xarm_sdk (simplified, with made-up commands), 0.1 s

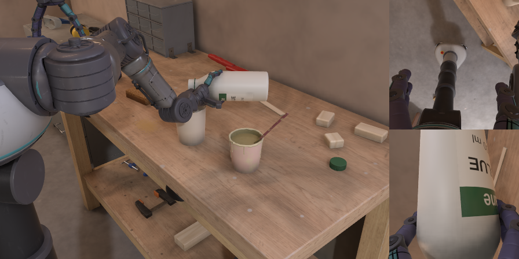R 485 -331 171, 85 -52 -1, 0 1 -100, 69, tips 0 -37 96, 8 43 96, -8 43 96. L 275 -26 378, 0 0 -100, 0 -100 0, 83, tips 0 50 96, 8 -49 97, -8 -49 97. Camera -460 -430 600, 85 15 -51, 15 -99 -5
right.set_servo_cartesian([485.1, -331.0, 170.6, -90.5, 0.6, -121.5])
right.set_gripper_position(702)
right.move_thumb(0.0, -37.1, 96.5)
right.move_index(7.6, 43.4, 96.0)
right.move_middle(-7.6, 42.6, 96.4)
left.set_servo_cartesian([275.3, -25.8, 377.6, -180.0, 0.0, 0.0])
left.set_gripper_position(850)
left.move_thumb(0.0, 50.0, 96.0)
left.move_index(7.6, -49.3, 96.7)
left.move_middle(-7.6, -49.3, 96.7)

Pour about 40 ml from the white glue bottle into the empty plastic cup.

right.set_servo_cartesian([484.9, -330.8, 171.6, -90.2, 0.3, -121.5])
right.set_gripper_position(554)
right.move_thumb(0.0, 7.2, 80.7)
right.move_index(7.6, -0.2, 88.8)
right.move_middle(-7.6, -1.0, 89.0)
left.set_servo_cartesian([274.9, -25.5, 377.7, -180.0, 0.0, 0.0])
